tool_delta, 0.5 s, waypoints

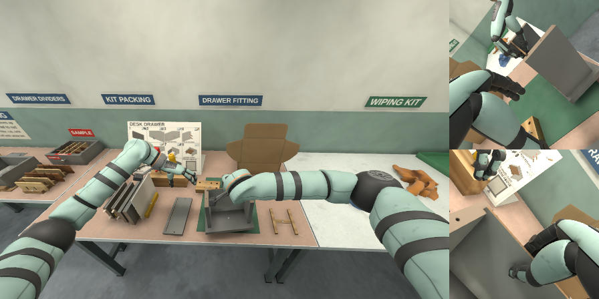R 8 467 365, -2 99 11, -19 -11 98, 1, tips 13 33 105, 17 47 106, 3 46 106. L -166 462 402, 16 99 1, -99 16 -4, 81, tips 13 8 104, 17 -86 105, 4 -86 106. Base. Camera 631, 0 59 81, 100 0 0

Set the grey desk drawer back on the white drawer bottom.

R473508442503534510524t500488500i500511499m500512500 L511553608482501511500t502510495i500491497m500490497 B500500500
